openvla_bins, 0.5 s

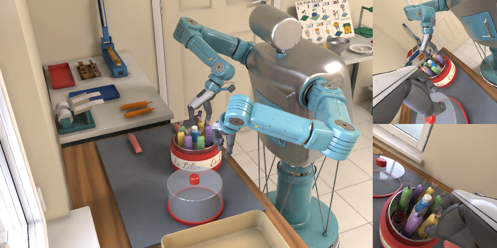R 52 6 1517, 8 94 32, -97 15 -19, 11, tips 15 27 124, 15 63 125, 6 43 69. L 115 83 1259, 4 86 51, 44 44 -78, 16, tips 15 -25 125, 15 -69 125, 7 -43 74. Base. Camera 928, -4 -86 -51

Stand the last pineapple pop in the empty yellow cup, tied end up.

128 120 125 128 128 128 38 128 123 129 128 133 129 128 128 128 128 128 128 128 128 128 43 128 128 128 128 128 128 128 128 128 128 128 128
